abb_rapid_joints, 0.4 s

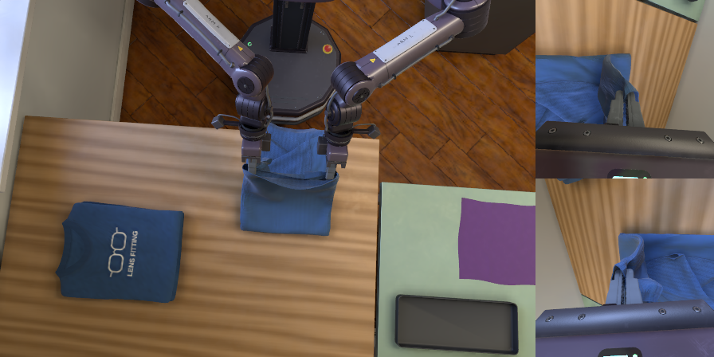R joints 126 22 -123 92 -57 -1 70, 649 -102 1011, 59 0 -81, -81 0 -59, 4. L joints 120 26 -113 91 -64 -6 65, 648 106 1010, 59 0 -81, 81 0 59, 4. Torso joints 649. Base. Camera 828 -58 2074, -14 0 -99, -6 100 1
T_ROB_R: MoveAbsJ [126.3,22.0,-122.8,91.8,-57.1,-0.7,69.7], vmax, fine, tool0;
T_ROB_R: g_MoveTo 3.5;
T_ROB_L: MoveAbsJ [119.6,25.8,-113.1,90.9,-64.2,-6.3,64.8], vmax, fine, tool0;
T_ROB_L: g_MoveTo 4.1;
Set_torso [649.3];
Set_base [0.0,0.0,0.0];

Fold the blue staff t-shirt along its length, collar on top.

T_ROB_R: MoveAbsJ [127.4,25.9,-122.8,105.0,-57.7,-9.9,76.7], vmax, fine, tool0;
T_ROB_R: g_MoveTo 1.0;
T_ROB_L: MoveAbsJ [120.6,30.1,-114.4,104.6,-63.6,-14.4,72.8], vmax, fine, tool0;
T_ROB_L: g_MoveTo 0.0;
Set_base [0.1,0.2,0.0];
